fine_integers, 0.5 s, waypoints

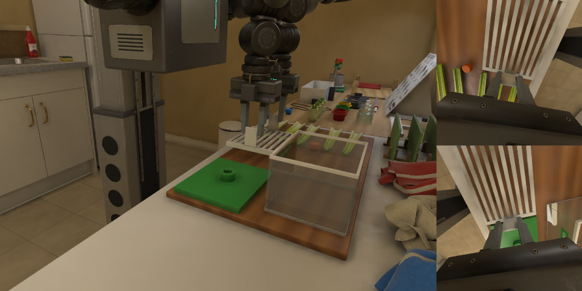R 308 -67 105, 0 0 -100, 99 -11 0, 31. L 324 79 105, 0 0 -100, -99 10 0, 31. Base. Camera 501 -726 318, -37 86 -35, 91 40 3
30783,-6711,10538,23365,20993,56,3140,32353,7912,10530,-21013,23315,-23,3136,0,0,0

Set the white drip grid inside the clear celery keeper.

35159,-11927,20429,23363,21011,42,2630,36798,2609,20323,-20999,23372,-28,2586,-6,0,-1
